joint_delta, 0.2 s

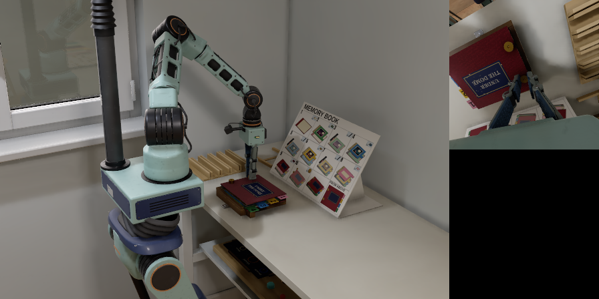R joints -66 52 -53 114 60 47 165, 428 187 71, -1 1 -100, 15 99 0, 18. Torso joints 400. Base. Camera -582 -1499 954, 44 82 -37, 88 -48 -1

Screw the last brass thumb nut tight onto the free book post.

R523478536499463474291511 B500500500
